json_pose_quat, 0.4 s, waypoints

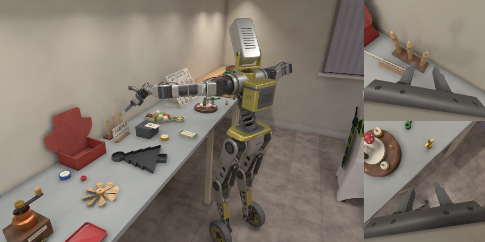R 378 -292 121, 37 0 -93, -1 -100 0, 50. L 542 584 167, 46 54 -71, 76 -64 0, 44. Base. Camera -970 1143 774, 76 -50 -41, -55 -83 -1
{"right": {"position": [0.378, -0.292, 0.121], "rotation": [0.001, 0.982, -0.005, 0.191], "gripper": 0.050}, "left": {"position": [0.542, 0.584, 0.167], "rotation": [0.160, -0.837, -0.390, -0.348], "gripper": 0.044}, "base": [0.000, 0.000, 0.000]}

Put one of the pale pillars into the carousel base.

{"left": {"position": [0.586, 0.633, 0.101]}}
